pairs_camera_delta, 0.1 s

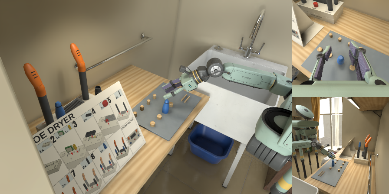R 103 -23 992, -80 43 42, 9 -61 79, 52. Base. Camera 1514, 6 -79 -61

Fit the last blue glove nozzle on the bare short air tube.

position x=+37 y=+31 z=+20 rotation rx=-0.6 ry=+1.8 rz=+1.7 | base forward=+0 left=+0 turn_left=+0.0
